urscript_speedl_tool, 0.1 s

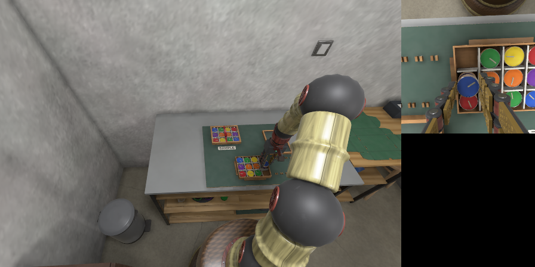R 361 869 510, -1 100 1, -100 0 -5, 35. Base. Camera 943, 0 77 63, 100 0 0

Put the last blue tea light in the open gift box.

speedl(in_tool([0.115, -0.001, 0.027, 0.00, 0.00, 0.00]), a=5)
rq_move(193)
set_base([0.000, 0.000, 0.00])
